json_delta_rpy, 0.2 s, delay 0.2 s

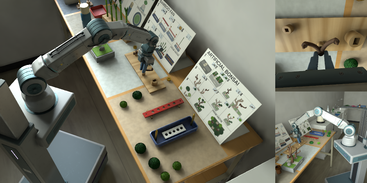R 529 -381 63, -15 13 -98, -65 -76 0, 15. Base. Camera -539 -732 1214, 60 21 -77, 34 -94 1

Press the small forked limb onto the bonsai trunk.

{"arm": {"position": {"x": -0.2, "y": -0.6, "z": 7.9}, "grip": 0.00}}
